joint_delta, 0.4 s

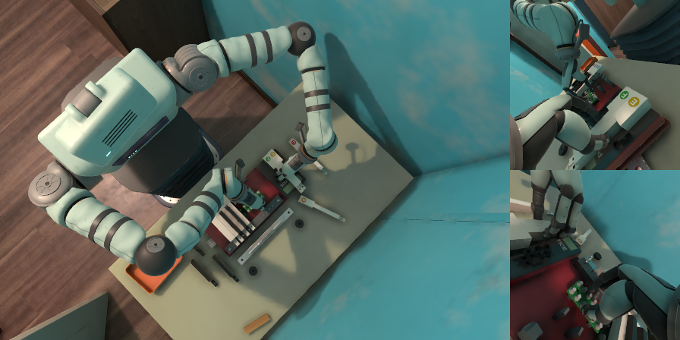R joints 119 14 -108 101 77 -76 141, 456 113 43, 2 1 -100, 99 16 3, 16, tips 11 24 104, 20 52 105, 6 52 105. L joints 53 81 -50 105 142 -67 -52, 457 255 58, 0 -11 -99, 0 99 -11, 21, tips 13 -23 104, 20 -56 105, 6 -56 105. Torso joints 164. Base. Camera 477 69 1208, -8 10 -99, 71 71 1

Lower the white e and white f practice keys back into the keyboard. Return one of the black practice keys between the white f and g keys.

R490490494493488496515485t501506499i499495499m500499499 L500500500500500500500485t501486496i499506498m499507498 B500500500
